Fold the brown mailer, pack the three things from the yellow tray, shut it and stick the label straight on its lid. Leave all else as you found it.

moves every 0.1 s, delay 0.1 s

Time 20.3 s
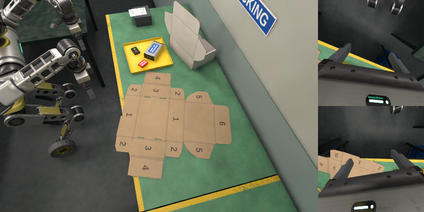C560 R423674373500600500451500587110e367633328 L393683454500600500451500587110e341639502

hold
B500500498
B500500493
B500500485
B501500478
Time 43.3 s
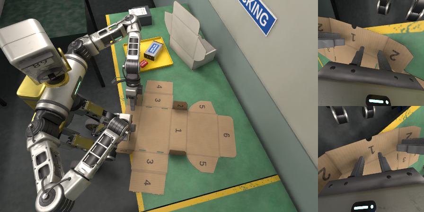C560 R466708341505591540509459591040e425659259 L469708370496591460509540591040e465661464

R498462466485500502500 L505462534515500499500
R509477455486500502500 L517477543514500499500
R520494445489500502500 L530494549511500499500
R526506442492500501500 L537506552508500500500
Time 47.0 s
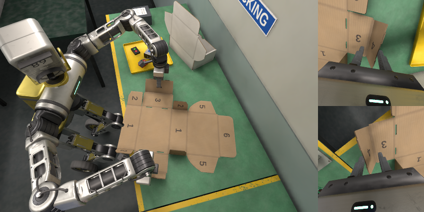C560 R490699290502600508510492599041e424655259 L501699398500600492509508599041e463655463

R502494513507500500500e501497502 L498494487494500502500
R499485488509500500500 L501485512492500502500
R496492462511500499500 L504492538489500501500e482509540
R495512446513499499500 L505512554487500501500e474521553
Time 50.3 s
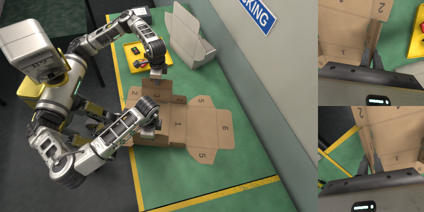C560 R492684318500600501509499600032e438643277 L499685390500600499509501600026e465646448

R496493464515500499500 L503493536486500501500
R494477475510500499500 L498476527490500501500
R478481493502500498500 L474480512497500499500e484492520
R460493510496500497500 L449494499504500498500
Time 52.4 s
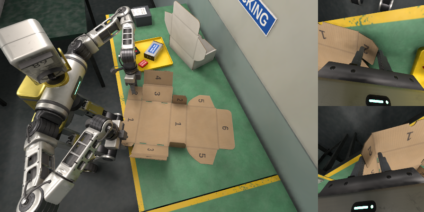C560 R464707321526596504507494600040e416655255 L468714397505598482510517598040e455660478

R504507513495502487480 L499484487497500500500
R502505507497501492500 L500482481497500499500
R501502502499500497472 L500483476498500498500e509485482
Re499496502 L501487471498500498500
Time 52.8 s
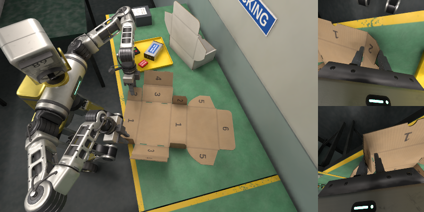C560 R465709326541591497509500600005e421652259 L468707390506597478510522597040e457658475

R500500500 L501492468497501498500
L500497470492501499500
R500500500500499500500 L498502473488501501500
L498507477487501501500
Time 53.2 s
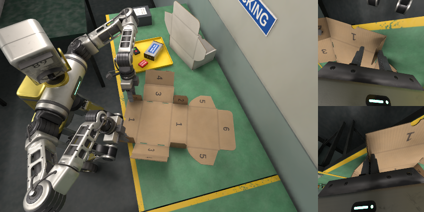C560 R465709325541591497509499600002e421651259 L468704377507595470511529595040e461654466

L498511480489501501500
L499515485493501500500
L499517489
L499517493
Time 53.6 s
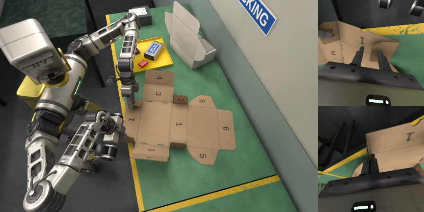C560 R466709325541591497509500600002e421651259 L467709369506590457512542590040e464660465

L500515496
L500510499
hold
hold
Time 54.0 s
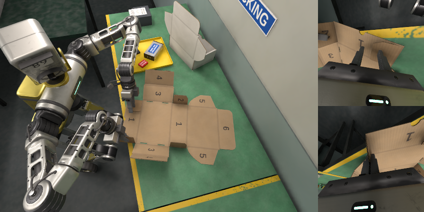C560 R466709325541591497509499600002e421651259 L467714368506590457512542590040e465663463

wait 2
L500498502501500501500
L503479508503500503500
L507458515506500505500e492477505
L512451521512499505500
L518454525518499505500
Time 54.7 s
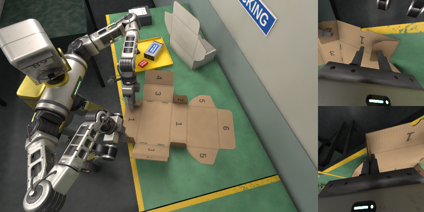C560 R466709325541591497509500600002e421651259 L468705371502592461510538592040e464658464

L529462526519500503500
L540472525517500500500
L549483518512500499500
L555491509507500499500
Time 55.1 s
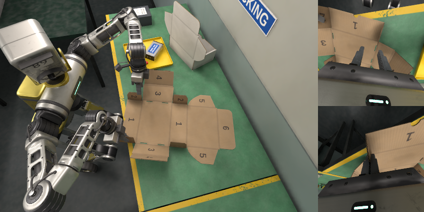C560 R465709325541591497509500600002e421651259 L481688382499599486508514599040e463648458

L558498502504500499500e509499472
L558501498503500499500
L557507496503500498500
L556515495504500497500
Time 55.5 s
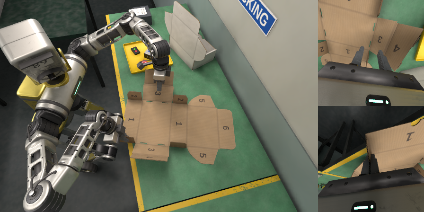C560 R465709325541591497509500600002e421651259 L505686384499600493509507599040e467648446

L552524492504500496500
L544530491504500495500
L527522494503500495500
hold
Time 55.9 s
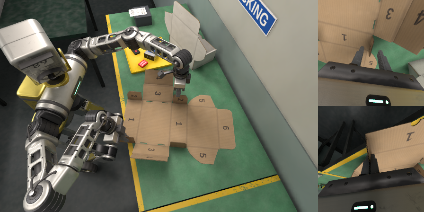C560 R466709325541591497509500600002e421651259 L526695381503600498509501600040e470654427

hold
hold
L504520500
L507536500
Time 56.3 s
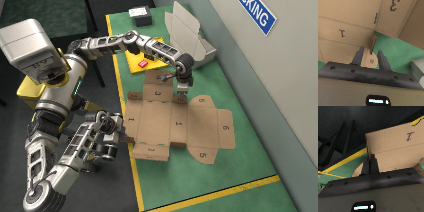C560 R466709326541591497509499600002e421651259 L529697380505600500509500600040e471655425

L505528500
R499499501501500501538 L501509500500499500460
R499494505507498508500
R500488510513496516500 L500500500500500500500
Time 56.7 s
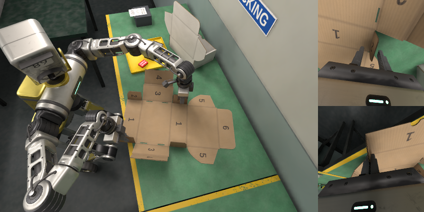C560 R465709326540591497509499600014e421651259 L531707380505600500508500600034e472660425

R499487512517495519500
R499490513518496517500
R500496517516497510500
R501501522514498503500
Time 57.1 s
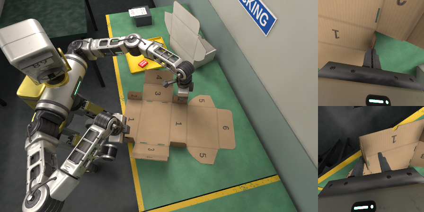C560 R465704330516596521505478597040e419655257 L530707380505600500509500600002e472660425

R501507522512499500500
R502511520511499499500
R501515516507499499500
R501516512
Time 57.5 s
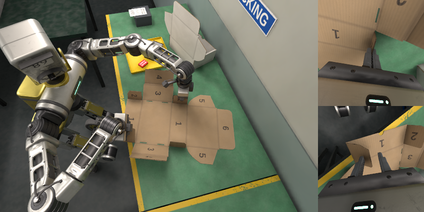C560 R466707340513591540504460591040e421659256 L531707380505600500509499600002e472660425

R501517507e506501503
R500516504
R500510502
hold
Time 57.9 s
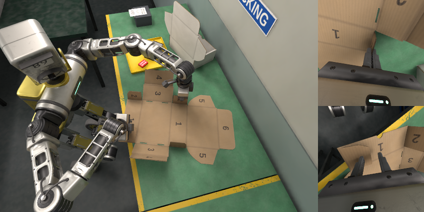C560 R466714343513590542503458591040e424661258 L530707380505600500509500600002e472660425

hold
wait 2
R499498499500500499500
R499481491497501497500
R498464481493502494500
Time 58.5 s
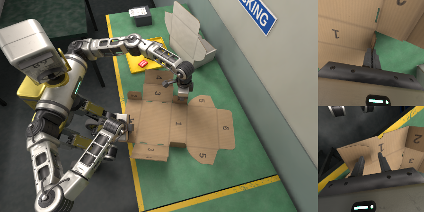C560 R466714343514590541503458591040e424661258 L530707380505600500509500600002e472660425

R497465473485503490500
R496477469478505487500
R496493471475507486500e496478506
R495505476476508487500e504480509
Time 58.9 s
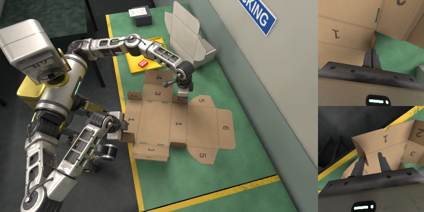C560 R465701333528594521503478597040e418654256 L531707380505600500509500600002e472660425

R497506486485505491500e505488507
R500502495
hold
hold
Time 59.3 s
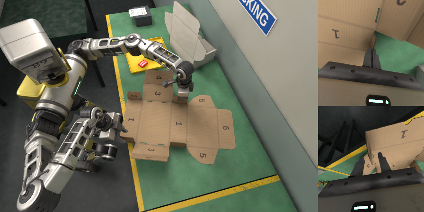C560 R463702326541591497509499600040e418648259 L530707380505600500508500600002e472660425

hold
R505513499
R510525499
R507519499
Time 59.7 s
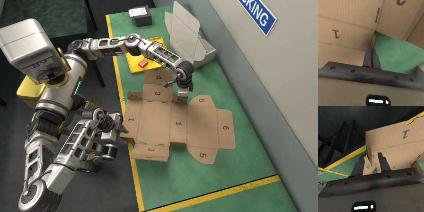C560 R465706326541591497509499600040e419649259 L530707380505600500508500600002e472660425

R502506500500500500460
hold
hold
hold
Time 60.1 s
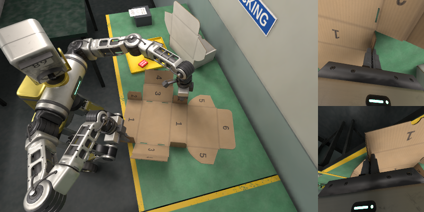C560 R466709325541591497509500600002e421651259 L531707380505600500508500600002e472660425

R501499500500500502500 L500499500500500499500
R505497499501500511500 L497497500499500492500
R509495499502500522500 L493494500499500485500
R512495500502500530500 L490494501498500480500
